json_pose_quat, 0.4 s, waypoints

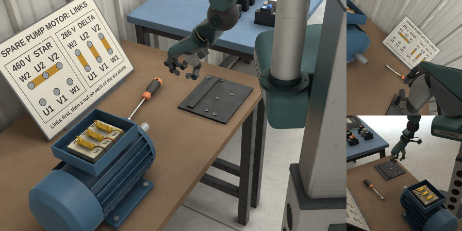R 273 368 178, 0 0 -100, 53 84 0, 9, tips 18 30 106, 18 64 107, 6 44 74. Base. Camera -720 336 868, 77 5 -64, 1 -100 -6
{"arm": {"position": [0.273, 0.368, 0.178], "rotation": [0.001, -0.278, -0.960, 0.001], "gripper": 0.009, "thumb": [0.018, 0.030, 0.106], "index": [0.018, 0.064, 0.107], "middle": [0.006, 0.044, 0.074]}, "base": [0.000, 0.000, 0.000]}

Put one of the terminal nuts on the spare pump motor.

{"arm": {"position": [0.365, 0.285, 0.094], "rotation": [0.002, -0.416, -0.910, -0.001], "gripper": 0.010, "thumb": [0.018, 0.029, 0.106]}}
